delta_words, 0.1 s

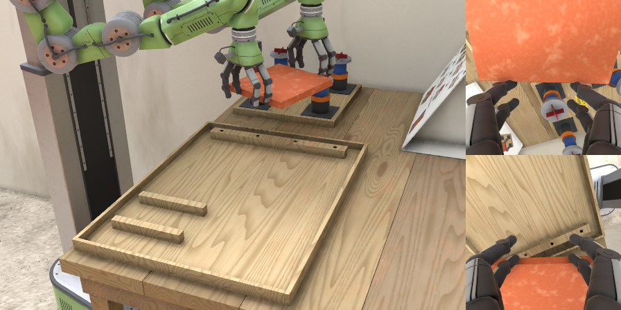R 9 538 1371, 0 100 1, -66 -1 75, 84, tips 18 -50 147, 18 50 146, -18 50 146, -18 -50 146. L 193 528 1535, 0 100 0, -67 0 74, 85, tips 18 51 146, 18 -50 147, -18 -50 147, -18 50 147. Base. Camera 1515, -2 46 89, 100 5 0

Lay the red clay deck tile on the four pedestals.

R right 9 up 10 away 13 tipaway 1 cw 1 tipright 1 open 1t500499500i500500500m500496500r500493499 L left 11 up 1 near 11 tipnear 2 cw 1 tipleft 2 open 2t504505499i500504499m500500500r500500500 B503498515
